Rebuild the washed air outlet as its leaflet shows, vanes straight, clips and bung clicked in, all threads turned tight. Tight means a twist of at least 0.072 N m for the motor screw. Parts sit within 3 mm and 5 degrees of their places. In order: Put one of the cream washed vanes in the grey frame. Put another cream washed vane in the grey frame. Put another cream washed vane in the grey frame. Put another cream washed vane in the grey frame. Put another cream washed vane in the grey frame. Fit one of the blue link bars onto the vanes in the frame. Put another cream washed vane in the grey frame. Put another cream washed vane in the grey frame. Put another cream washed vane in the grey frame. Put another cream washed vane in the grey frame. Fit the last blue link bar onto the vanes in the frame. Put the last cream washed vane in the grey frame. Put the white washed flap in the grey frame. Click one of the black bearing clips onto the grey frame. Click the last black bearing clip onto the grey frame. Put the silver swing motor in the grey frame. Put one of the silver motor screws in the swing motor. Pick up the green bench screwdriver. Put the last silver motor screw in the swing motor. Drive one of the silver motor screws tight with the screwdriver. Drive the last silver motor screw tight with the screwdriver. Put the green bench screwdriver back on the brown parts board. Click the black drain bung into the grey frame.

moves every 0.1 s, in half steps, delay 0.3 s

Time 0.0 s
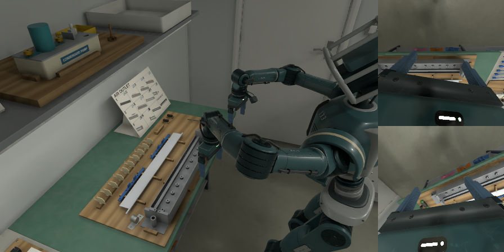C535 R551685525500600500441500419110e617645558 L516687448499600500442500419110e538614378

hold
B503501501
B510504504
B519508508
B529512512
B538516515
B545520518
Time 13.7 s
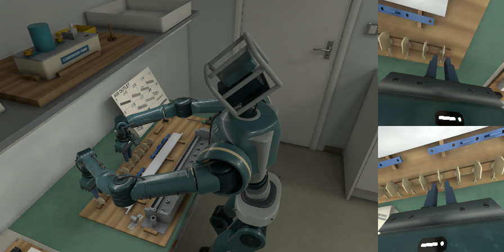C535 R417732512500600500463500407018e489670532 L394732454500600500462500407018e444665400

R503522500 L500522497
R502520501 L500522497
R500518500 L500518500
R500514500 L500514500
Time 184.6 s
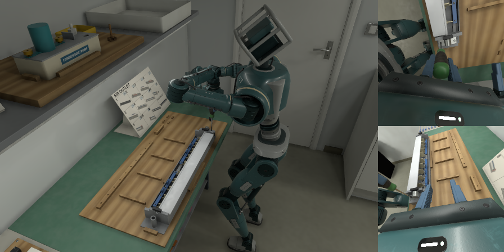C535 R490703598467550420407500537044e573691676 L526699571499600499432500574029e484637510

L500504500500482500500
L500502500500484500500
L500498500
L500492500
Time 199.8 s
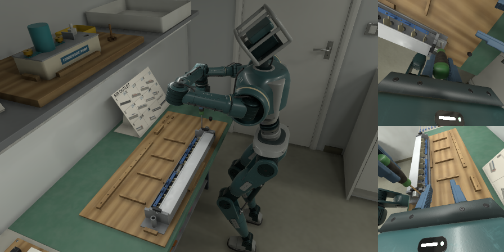C535 R490703598468550420407500537044e573691676 L511697577501600500506500600029e483637507

L500500500498386499500
L500500500499386502500
L498500499499386502500e510474500
L498500499500386500500
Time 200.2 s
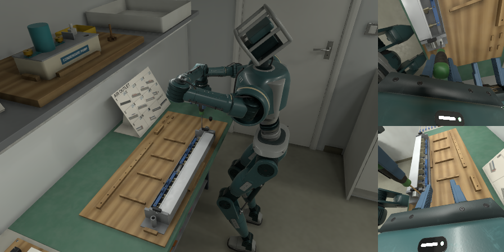C535 R490703598468550420407500537044e573691676 L511697577501600501429500571029e485633507

L500500500500386500500e512472501
L500500500500386500500
L500500500500386500500
L500500500500386500500e515470503
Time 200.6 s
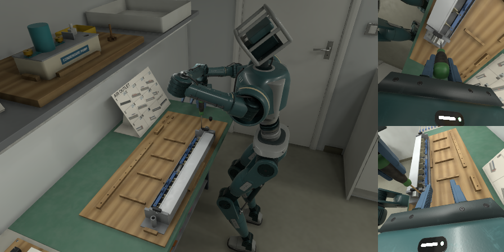C535 R490703598468550420407500537044e573691676 L511697577500600501400501494029e487628507

L500500500500386500500
L500498500500384500500
L501500498500384500500e520468507
L501500498499386502500
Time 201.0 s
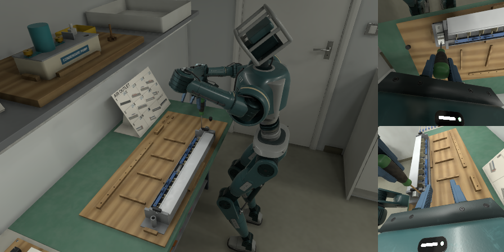C535 R490703598468550420407500537044e573691676 L511697577500600501447501415029e490620507

L500500500499386502500
L500500500500394500500e522468511
L500500500500432500500
L500502500
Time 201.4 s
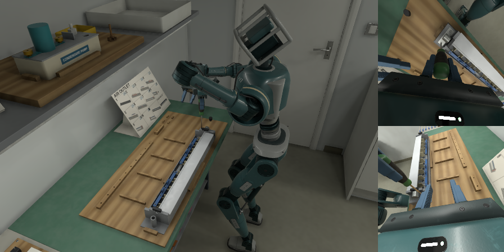C535 R490703598468550420407500537044e573691676 L511698576500600501519501402029e493615509

L500508500500496500500
L500512500
L500510500
hold
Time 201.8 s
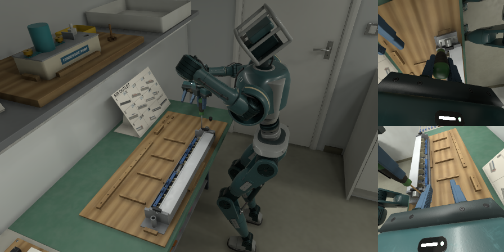C535 R490703598468550420407500537044e573691676 L511698576500600500565500424029e496611510

hold
L498510499501548498500
L500510497501598498500e477534491
L500510497501618498500e477536491
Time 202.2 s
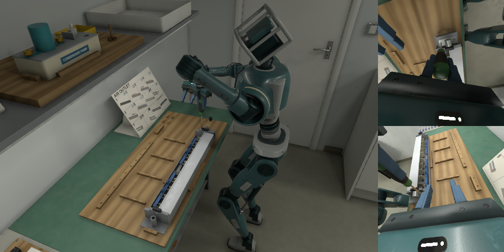C535 R490703598467550420407500537044e573691676 L511698577500600500565500424029e496611511

L498510499501618498500e479538492
L498510499501618498500e479538492
L498510499501618498500e479538495
L500510500501620498500e481536496
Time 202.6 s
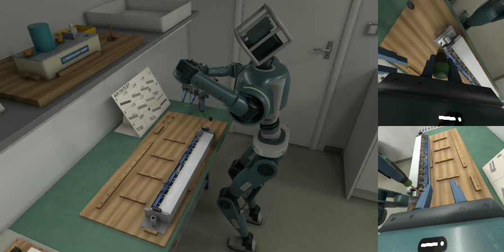C535 R490703598467550420407500537044e573691676 L511698576500600501515501401029e493615509

L499510502501620498500e484534501
L499510502501618498500e484536501
L500510500501618498500e486534500
L500510500501620498500e487532501
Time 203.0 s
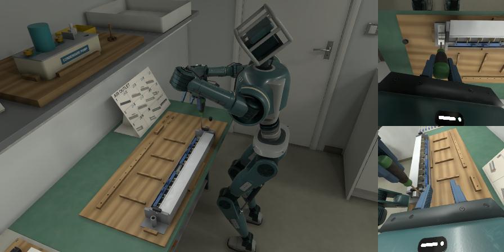C535 R490703598467550420407500537044e573691676 L511698576500600500427501432029e488624507

L500510500501620498500e488530499
L500510500501618498500e488530499
L500510500501618498500e490530500
L502510501501618498500e490528500
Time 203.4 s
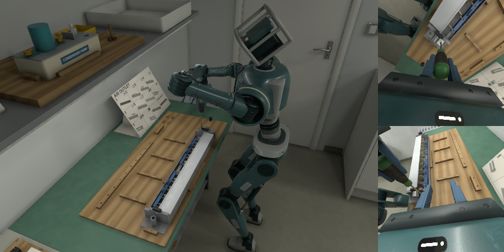C535 R490703598467550420407500537044e573691676 L511698576501600500400501501029e486628507

L502510501501618498500e492528501
L502510501501620498500e492526501
L500510500502620497500e494524501
L500510500501618496500
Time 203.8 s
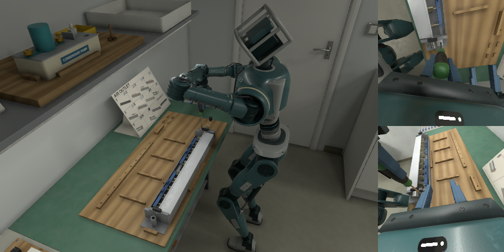C535 R490703598467550420407500537044e573691676 L511698577500600499436501577029e485633507

L501510498501618498500
L503510500501620498500
L501510498501610498500e496520499
L500506500500562497500
